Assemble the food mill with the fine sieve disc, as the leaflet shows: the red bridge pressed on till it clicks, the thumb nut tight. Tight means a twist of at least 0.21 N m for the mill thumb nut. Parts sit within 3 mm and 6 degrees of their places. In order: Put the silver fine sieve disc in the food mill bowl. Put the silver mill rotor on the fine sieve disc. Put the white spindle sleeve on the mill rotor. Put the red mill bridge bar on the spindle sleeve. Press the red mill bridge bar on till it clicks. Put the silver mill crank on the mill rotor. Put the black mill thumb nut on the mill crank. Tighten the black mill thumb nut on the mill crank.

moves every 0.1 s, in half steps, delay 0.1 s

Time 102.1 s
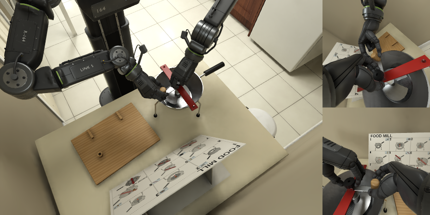C562 R501668364563575522533500406028t512519605i520560606m505560605r491534555l482533550e398627346 L516668374502600502562497578028t513482605i520440606m505442605r492465547l482465542e567601451

L496494501494370500500m500498500
L499494498494368500500r500500501
L499494498494398500500r500500502l500500501
Lr500500503
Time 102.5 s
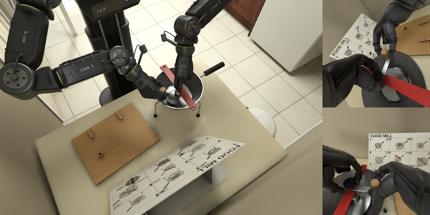C562 R501668364563575522533500406028t512519605i520560606m505560605r491534555l482533550e398627345 L515668375500600502500498600029t512482605i520440606m505440605r492465548l482465543e566604450

L498498499496474499500r500500503l501502503
Lr500500503l500501503
Lr499500503l501502503
Ll500501502
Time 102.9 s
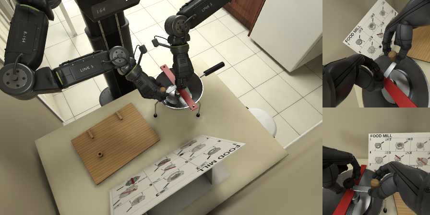C562 R501668364563575522533500406028t512519605i520560606m505560605r491534555l482533550e398627346 L515667374500600499473501596030t512482605i521440606m505440605r492465552l482466546e565607446

Ll501501502
Li499500500r500500501
Ll500500501
Ll500500501
Lr500501501
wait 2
L499500502502502501500t500494500i500506500m500505500r500500501l500499501e499494498
L501500502502506501500e501490502
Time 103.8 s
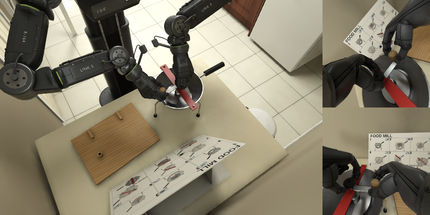C562 R501668364563575522533500406028t512519605i520560606m505560605r491534555l482533550e398627346 L515667374500600499473501596030t512482605i520439606m505440605r491466555l482468549e565607446

L501500502500508500500i500506500m500505500
L501498502500510500500t500498499i500502499m500501499
L499498502500516500500t500492498i500505499m500502499r500500499l500500499
L499500502500528500500t501486496i499507498m500505498r500500497l500500498
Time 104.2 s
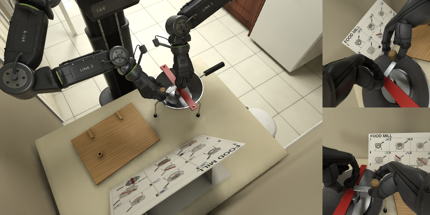C562 R501668364563575522533500406028t512519605i520560606m505560605r491534555l482533550e398627346 L516668374500600500477500597023t513479605i520443606m505444605r491466556l482467550e565606447

L499500502500562500500t501484496i499509498m500506498l501500498
Re500502500 L497500503500594500500l501499498e512466532
L499500504500614500500t501485496i499510497m500506498r500500498l501499498
L499498502499620502500r500500498
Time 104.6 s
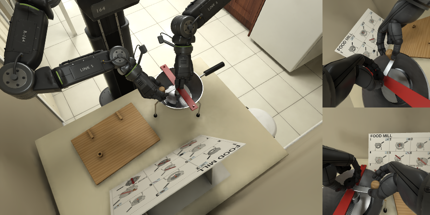C562 R501668364563575522533500406029t512518605i520560606m505560605r491534555l482533550e398627346 L515668374500600501504499600021t513478604i520444606m505445605r491466553l482467548e566604450

L502498501498618501500r500500498l500500498
Rt500501500 L501498498498616501500
L500496500497616503500r500500498l500500498
L498498499499624504500
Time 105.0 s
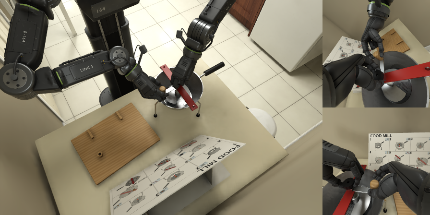C562 R501668364563575522533500406029t513518605i520560606m505560605r491534555l482533550e398627346 L516668374502600502563498578020t513477604i521443606m505445605r491466551l482466546e566598451

L498498501498632506500
L497498503498640506500r500499498l500499498e461544416
L495498503500630506500e455522415
L495496503501592504500
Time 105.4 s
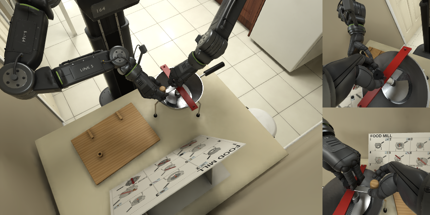C562 R501668364563575522533500406029t513519605i520560606m505560605r491534555l482533550e398627346 L516668374502600500598498520020t513477604i521443606m505444605r492466549l482466544e564607443

L497496503
Rt500502500 Lr500499499
hold
Rt500502499
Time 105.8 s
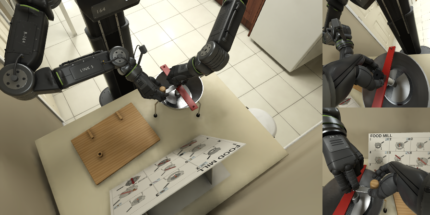C562 R501668364563575522533500406029t513519605i520560606m505560605r491534555l482533550e398627346 L515668374499600500598501481020t513477604i521443606m505444605r492465548l482465543e559608435

hold
Lt500489497i498508498m500505498
Rt499500500 L499498502500498500500t500496499i499503499m500502499
L499498502500488500500t500501500i500499500m500499500
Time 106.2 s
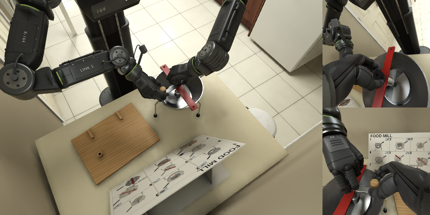C562 R501668364563575522533500406027t513520604i520560606m505560605r491534555l482533550e398627346 L515668374500600500598500480021t513477604i520443606m505444605r492464547l482465543e559608435

L499500502499450498500t500501500i501499500m500498500
L499500502499408498500t500501500i500498500m500498500e533478559
L499500504498376499500t500502500i500498500m500498500
Rt500499500 L501498504498362501500t500503500i500497500m500498500
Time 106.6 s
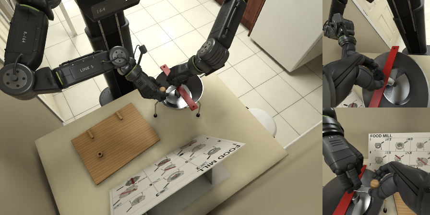C562 R501668364563575522533500406028t512520604i520560606m505560605r491534555l482533550e398627346 L515668374501600500600499501025t513479605i521441606m505442605r492464547l482465543e562607439

L499496504497366503500t500502500i500498500m500498500
L498494501497378503500m500499500
L493496502499386504500e506456522
L493496504499388504500e507504519
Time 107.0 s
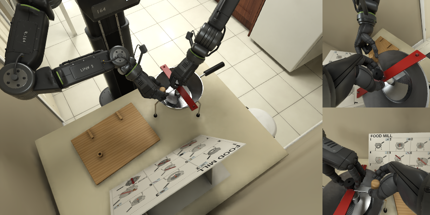C562 R501668364563575522533500406028t512519604i520560606m505560605r491534555l482533550e398628346 L516668374502600501574498567029t513481604i521438606m505440605r492464547l482465543e566598449

Rt501500500 L493496502497384503500r500500501l500501502
L498496499496372501500i500501500r500501503l500501503
L501494496494364500500e488548461
L501494496492390498500e484526454
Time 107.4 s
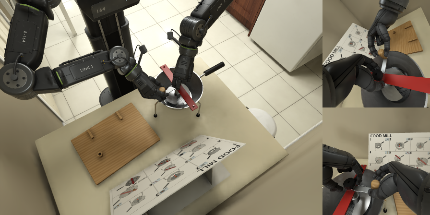C562 R501668364563575522533500406029t513519604i520560606m505560605r491534555l482533550e398627346 L515668375500600503522497598029t513482604i521439606m505440605r492465548l482466544e567600451

L499494498494430498500r500500502l500500501
Ll500500501
Li499500500l500500501
Lr500500502l500500501
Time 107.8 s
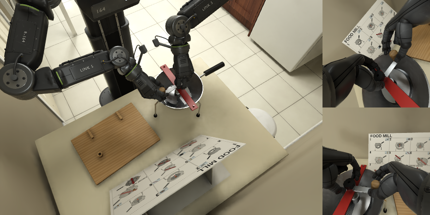C562 R501668364563575522533500406029t513519604i520560606m505560605r491534555l482533550e398627346 L515668374500600500473500596029t513482605i521439606m505440605r492465551l481466546e565603445

Ll500500501
Ll500500501
Lr500501503l501501503e499512502
Le503542511
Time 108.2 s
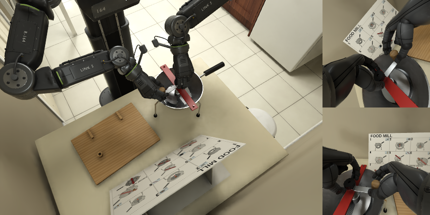C562 R501668364563575522533500406029t513519604i520560606m505560605r491534555l482533550e398627346 L516668374500600500473500596029t513482605i520439606m505440605r492465553l481466547e564603445

Lr500500501l500500501e505568520
L499500502r500500501l500500501e502586523
Le495594524
Le489600524
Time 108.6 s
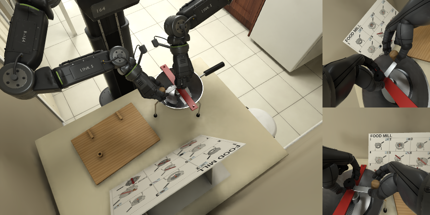C562 R501668364563575522533500406029t513519604i520560606m505560605r491534555l482533550e398627346 L515668374500600500473500596029t513482605i520439606m505440605r492466555l482467550e565611447

Le483598522
Le486576519
hold
hold
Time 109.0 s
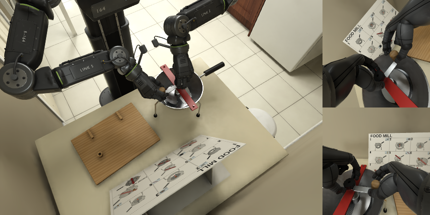C562 R501668364563575522533500406029t513519604i520560606m505560605r491534555l482533550e398627346 L515668374500600500473500596029t513482605i520439606m505440605r492466556l482467550e563626451

hold
hold
hold
L498500501500504500500t500495500i500506500m500505500
L496500501500506500500e504490499
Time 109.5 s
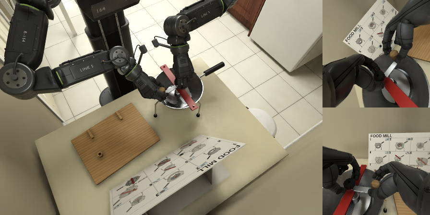C562 R501668364563575522533500406029t513519604i520560606m505560605r491534555l482533550e398627346 L516668374500600500473500596029t513482605i520439606m505440605r492466556l482467550e562628451

L498498501500508500500t499500500i500506500m500505500e506482500
L498498501500510500500t500497499i500503499m500501499e508476500
L498498501500516500500t501491498i500505499m500502499r500500498l501500499e511472505
L498498501500528500500t502484496i499506498m500504498l501500498
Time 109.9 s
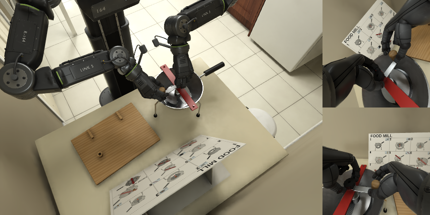C562 R501668364563575522533500406029t513519604i520560606m505560605r491534555l482533550e398627346 L515668374500600500477500597024t512481605i520444606m505445605r492466556l482467550e563626451

L498498501500562500500t502484496i499507498m500505498r500500497
L498500501500596500500t501484496i499508498m500507498l500500498e520462533
L498498501499622502500t501487497m500506498r500500498l500500498
L499498502499632502500t501486496r500500498
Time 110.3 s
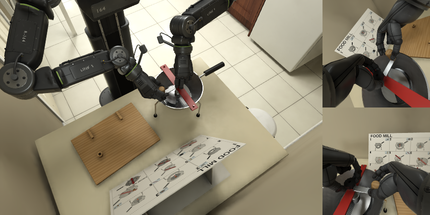C562 R501668364563575522533500406029t513518604i520560606m505560605r491534555l482533550e398627346 L515668374501600501504499600021t513478604i520444606m505445605r492466553l482467548e565622454

L500498500497636503500i499509497m500507498r500500498l501500498
L500498500497638503500t502486496r500500498
L498498499497638503500r500500498l500500498
Rt499501501 L498498501499640504500e470510423
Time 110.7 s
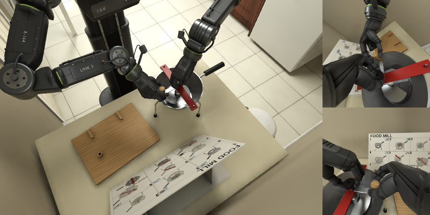C562 R501668364563575522533500406029t513518604i520560606m505560605r491534555l482533550e398627346 L515668374502600501569498572020t513478604i521444605m505445605r492466551l483467546e567617454

L496498501499640504500r500500498l500500498e462494406
Rt499502500 L495496503501634504500e458468399
L496496501499598504500
L498496501499558502500
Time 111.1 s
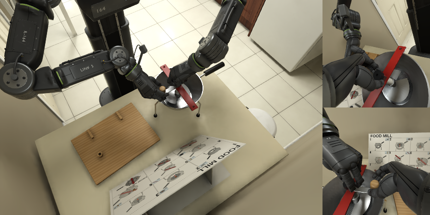C562 R501668364563575522533500406029t513519605i520560606m505560605r491534555l482533550e398627346 L515668374500600500600500497020t514478604i521444605m505445605r492466548l482467544e560615439

Li498509498r499499499l500499500e489486478
Lt500490498i498507499m500504499
Lm500504498
Li499507498r500499499l500499499
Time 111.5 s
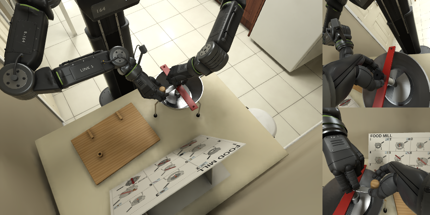C562 R501668364563575522533500406028t512519605i520560606m505560605r491534555l482533550e398627346 L515668374500600500598500480021t514478604i520444606m505445605r491466548l482466544e559613436

hold
L499498502500498500500t500494499i500503499m500502499
L499498504500496500500t500499500i500500501m500500501r500501501l500501501e501492498
L499498504500470500500t500501500i500499500m500499500e512480516
L499500502501428498500t500502500i499498500m500498500
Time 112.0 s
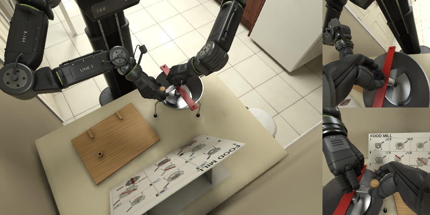C562 R501668364563575522533500406028t512519605i520560606m505560605r491534555l482533550e398627346 L515668374500600500598500481022t514479605i520443606m505445605r492465547l482465543e559613436

L499500502501390498500t500502500m500498500
Rt500499500 L501498502500366500500t500503500i500497500m500497500
L501498504498360501500t500502500m500497500
L499496502497366503500i500498500
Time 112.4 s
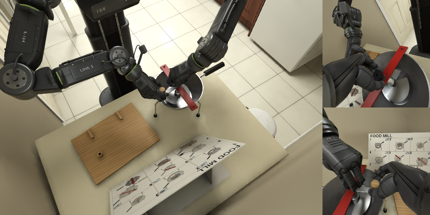C562 R501668364563575522533500406028t512520605i520560606m505560605r491534555l482533550e397627346 L515668374502600501596498528027t513481605i520441606m505442606r492466548l482466544e564609445

L495496503497374503500e512452532
L493496502497378503500
L493496502498378501500i500499500r500500501l501500501
L494496500496370501500r500500503l500500501
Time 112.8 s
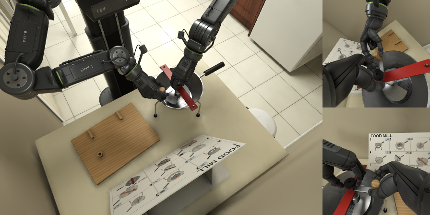C562 R501668364563575522533500406029t512519605i520560606m505560605r491534555l482533550e398627346 L516668374502600502554497584030t513483605i520439606m505440605r492466548l482466544e567602452

L496496499494362500500t499499500i500500499l501501504e486536461
L499494496492386500500l500501504
L499492496492426500500r500500502
Li500501500
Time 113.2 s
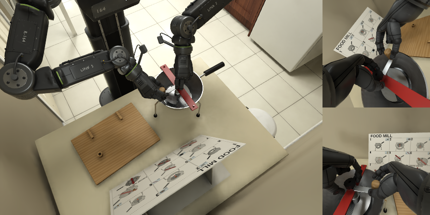C562 R501668364563575522533500406029t512519605i520560606m505560605r491534555l482533550e398627346 L515668374500600502488498599030t513482605i520439605m505440605r492466551l482467547e566606448

Lr500500502l500500502
hold
Lr500500502
Lr500500502
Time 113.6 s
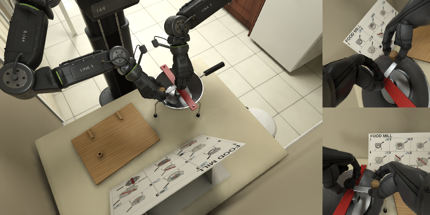C562 R501668364563575522533500406029t512519605i520560606m505560605r491534555l482533550e398627346 L515668374500600499473501596029t512482605i520440605m505440605r492466553l482467549e565608446

Lt500495500i500504500m500504500
L499500502500504500500t500494500i500505500m500505500
L499500502500506500500t500499500i500505500m500505500
L499500502500508500500t500498500
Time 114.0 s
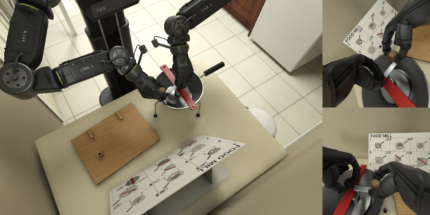C562 R501668364563575522533500406029t512519605i520560606m505560605r491534555l482533550e398627346 L515668374500600499474501597024t512480605i520443606m505443606r492466555l482467550e565607447

L499500502502512499500t501492498i500502499m500503499
L499500502500518500500t501485496i499504499m500504498r500500498l501500498
L499500502500534500500t501482495i499506498m500506497
L499500502500568500500r500500498
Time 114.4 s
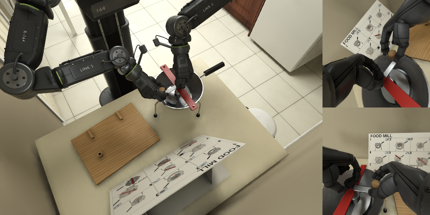C562 R501668364563575522533500406029t512519605i520560606m505560605r491534555l482533550e398627346 L515668374500600500481500598022t513478605i520444605m506444605r492466554l482467549e565607447

L497500503502600501500i499508498m499507498r500500498l501500498
Re500502500 L497500503502618501500t501486496i499507498m499506498r500500498e507450521
L499498502499622502500t501485496i499508498m500507498r500500498l501500498
Rt501501500 L502498499498620501500r500500498l500500498
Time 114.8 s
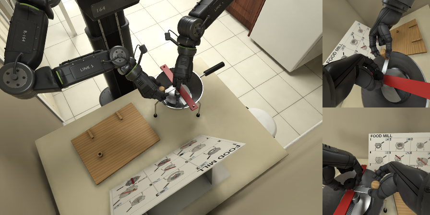C562 R501668364563575522533500406029t512518605i520560606m505560605r491534555l482533550e398627346 L515668374501600502540497592021t513477604i519443605m505444605r492466551l483467547e567601452

L501496498497620503500r500500498
L498496499497624503500r500500498l500500498
L496498501498632506500
L495498503498636506500e469550431
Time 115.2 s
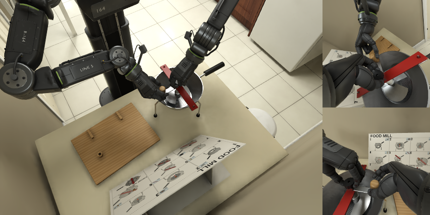C562 R501668364563575522533500406029t513518605i520560606m505560605r491534555l482533550e398627346 L516668374502600501583497556021t513477604i519443605m506444605r492466549l482467545e566602450

L495498503501640504500t499485496r500499499l500499499
L495498503501614504500e457512417
Rt499502500 L495496503501574502500
hold
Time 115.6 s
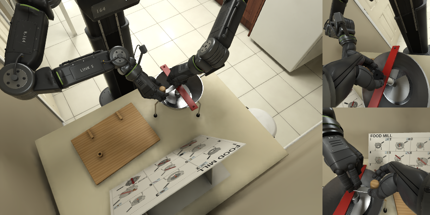C562 R501668364563575522533500406028t513519605i520560606m505560605r491534555l482533550e398628346 L515668374500600500599500486021t513478604i519443605m506444605r492466548l482466544e560608436

Rt499502499 Lt500487497i500507499m499506498r499499499l500499499
L499498504t499489497i500506499m499505498
Rt500501499
Lm500505498r500499499
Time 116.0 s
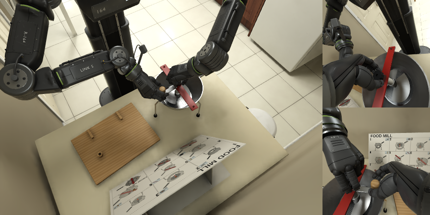C562 R501668364563575522533500406027t512520604i520560606m505560605r491534555l482533550e398628346 L515668374500600500598500480021t512478605i520443606m505444605r491465547l482465543e559608435

Lt500492498i499504499m500504499
Rt500500501 L499498502500498500500t500498500i500501500m500501500
L499498504500484500500t500501500i500499500m500499500r500501501
L499500502500446500500t500501500i500498500m500499500
L499500502498404499500t500501500i500498500m500498500e535484566
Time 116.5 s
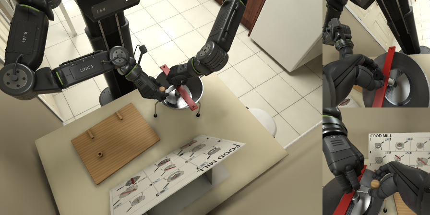C562 R501668364563575522533500406028t512519605i520560606m505560605r491534555l482533550e397628346 L515668374500600500598500482023t512479605i520443606m505443606r491464547l482465543e559608435

L501500502498374499500t500502500i500497500m500497500
Rt500500499 L501498502498362499500t500503500i500497500e532444571
L499498504498366501500
Rt500499500 L495496503497376503500l500500501e509432534
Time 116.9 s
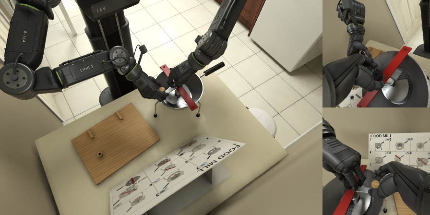C562 R501668364563575522533500406028t512520605i520560606m505560605r491534555l482533550e397627346 L516668374502600501592498539029t512481605i520439606m505440606r492465548l482465543e565604446

L493496504497384503500r500500501e509478527
L493496504497384503500i500501500e509524521
L496496501497376503500t501500500r500501503l500501503
L499494498494364500500r500501504
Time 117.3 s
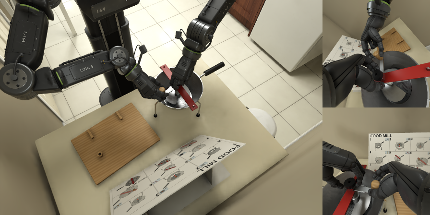C562 R501668364563575522533500406029t512519605i520560606m505560605r491534555l482533550e397627346 L515669375502600503549497587031t512483605i520438606m505440606r492465549l482465543e566598451

L501492496494366500500e483538456
L499492496492402500500l500500501e485520458
L499494496494442498500t500499500r500500502l500500501
L498498499
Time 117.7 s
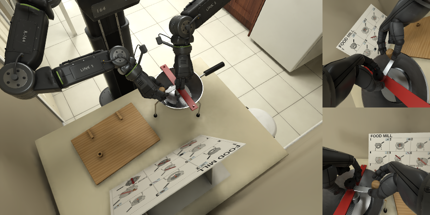C562 R501668364563575522533500406029t512519605i520560606m505560605r491534555l482533550e398627346 L515668374499600501483499599031t513483605i520439606m505439606r492466552l481466546e565604447

Lr500500502l501500501
Lr500500502l501500501
L499500502500500500500l500500501
Ll500500501
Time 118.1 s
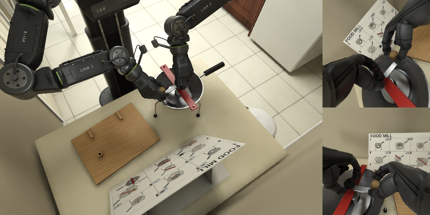C562 R501668364563575522533500406029t512519605i520560606m505560605r491534555l482533550e398627346 L515668374500600500473500596030t513482605i520439606m505439606r492466554l482466547e564605445

Ll500500501e501520504
Ll500500501e503548513
Le502576521
Le497590524
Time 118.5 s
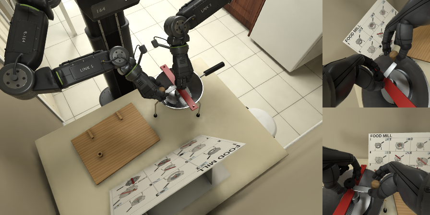C562 R501668364563575522533500406029t512519605i520560606m505560605r491534555l482533550e397627346 L515668374500600500473500596030t513482605i520439606m505439606r492466555l482466549e565607446

Le491598524
Ll501501501e485598523
Le481592522
hold
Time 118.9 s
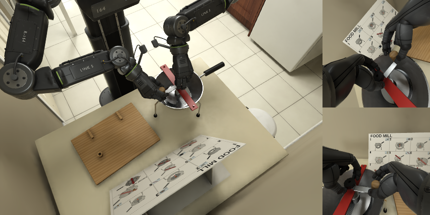C562 R501668364563575522533500406029t512519605i520560606m505560605r491534555l482533550e397627346 L515668374500600500473500596030t513482605i520439606m505439606r492466555l482467550e563625450

Le491538510
hold
hold
hold
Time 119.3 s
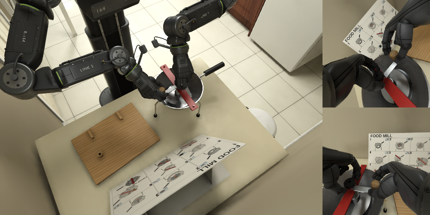C562 R501668364563575522533500406029t512519605i520560606m505560605r491534555l482533550e398627346 L515668374500600500473500596030t513482605i520439606m505439606r492466555l482467550e562630451

hold
L499498502500504500500t500495500i500506500m500506500
L499498502500506500500t500494500e504486499
L499498502500508500500t500497500i500507500m500506500e508478500
L499498502500510500500t500496499i500502499m500501499e508474500
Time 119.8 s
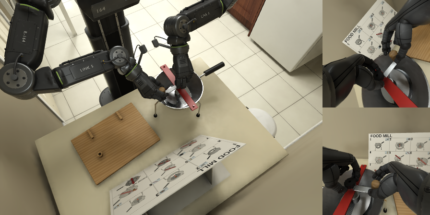C562 R501668364563575522533500406029t512519605i520560606m505560605r491534555l482533550e398627346 L515668374500600500475500597023t513479605i520443606m505444606r492466555l482467550e562629452

L499500502500516500500t501490497i499505498m500503498r500500498l500500498e510472503
L499498502500528500500t501483495i499506497m500505497
L498498501500562500500i499507498m500506497r500500497
L498498501500596500500i499508498m500506498l501500498
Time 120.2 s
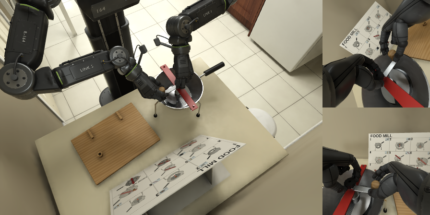C562 R501668364563575522533500406029t512519605i520560606m505560605r491534555l482533550e398627346 L515668374500600500485500599021t513478604i520444605m505445605r492466554l482467548e564625452

L498498501500622500500r500500498
L499498502499632502500m500507498r500500498l501499498
Rt500501500 L500498500499636502500r500500498l500500498
L500496500497638503500
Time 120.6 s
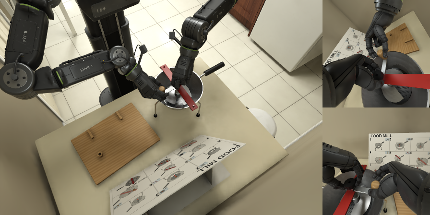C562 R501668364563575522533500406029t512518605i520560606m505560605r491534555l482533550e398627346 L515668374501600502547498588020t513477604i520444605m505445605r492467551l483467546e566620456

L498496499497638503500r500500498l500500498
L498496499498640506500e472500423
Rt500501499 L496498501501642504500e464478405
L495496503501634504500r500499498l500499499e460454397
